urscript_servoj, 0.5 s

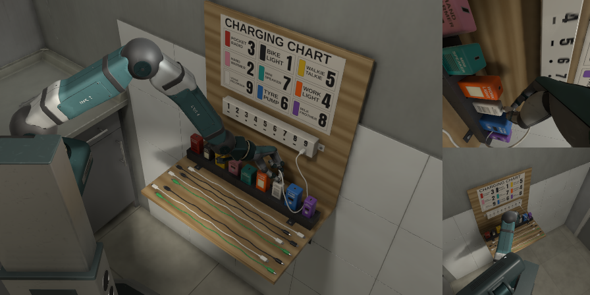R joints 80 54 99 -29 -52, 162 -664 984, -39 -55 -74, 76 -65 8, 1, tips 17 36 124, 16 58 125, 7 45 63. Torso joints 784. Base. Camera -812 -488 1989, 74 0 -67, 0 -100 0
servoj([1.3924, 0.9400, 1.7208, -0.5134, -0.9129])
rq_move(254)
set_thumb([0.017, 0.036, 0.124])
set_index([0.016, 0.058, 0.125])
set_middle([0.007, 0.045, 0.063])
set_torso([0.784])
set_base([0.000, 0.000, 0.0000])

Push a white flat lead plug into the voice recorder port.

servoj([1.3904, 0.9501, 1.7041, -0.4812, -0.9614])
rq_move(255)
set_thumb([0.018, 0.049, 0.120])
set_index([0.019, 0.042, 0.119])
set_base([0.000, 0.000, 0.0001])
